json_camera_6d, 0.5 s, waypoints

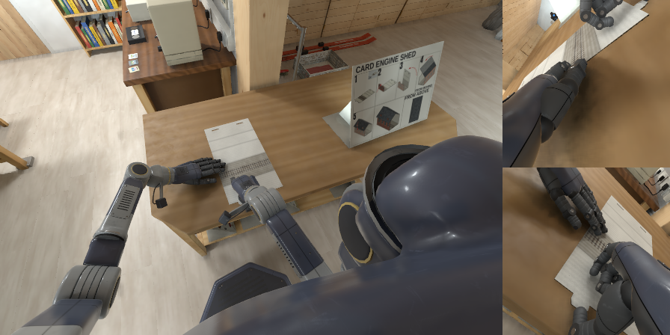R -37 103 706, -5 47 88, -46 -79 40, 30, tips 16 15 107, 16 77 107, 6 44 74, -10 40 66, -22 39 60. L -187 62 786, 25 39 89, -86 51 1, 32, tips 55 -104 74, 25 -145 94, 3 -156 98, -20 -146 96, -39 -122 85. Base. Camera 1448, 0 -54 -84
{"right": {"position": [-0.037, 0.103, 0.706], "rotation": [-0.888, 0.383, -0.255, -0.458, -0.795, 0.399], "gripper": 0.030, "thumb": [0.016, 0.015, 0.107], "index": [0.016, 0.077, 0.107], "middle": [0.006, 0.044, 0.074], "ring": [-0.010, 0.040, 0.066], "little": [-0.022, 0.039, 0.060]}, "left": {"position": [-0.187, 0.062, 0.786], "rotation": [0.450, 0.763, -0.464, -0.858, 0.513, 0.010], "gripper": 0.032, "thumb": [0.055, -0.104, 0.074], "index": [0.025, -0.145, 0.094], "middle": [0.003, -0.156, 0.098], "ring": [-0.020, -0.146, 0.096], "little": [-0.039, -0.122, 0.085]}, "base": [0.000, 0.000, 0.000]}

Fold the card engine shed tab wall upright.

{"right": {"position": [-0.039, 0.088, 0.702], "rotation": [-0.888, 0.389, -0.247, -0.458, -0.797, 0.393], "gripper": 0.018, "thumb": [0.016, 0.018, 0.106], "index": [0.016, 0.077, 0.107], "middle": [0.006, 0.044, 0.075], "ring": [-0.009, 0.040, 0.066], "little": [-0.021, 0.039, 0.060]}, "left": {"position": [-0.187, 0.079, 0.794], "rotation": [0.451, 0.751, -0.483, -0.873, 0.483, -0.063], "gripper": 0.017, "thumb": [0.055, -0.104, 0.074], "index": [0.029, -0.136, 0.105], "middle": [0.004, -0.138, 0.116], "ring": [-0.017, -0.137, 0.106], "little": [-0.040, -0.122, 0.086]}, "base": [0.000, 0.000, 0.000]}
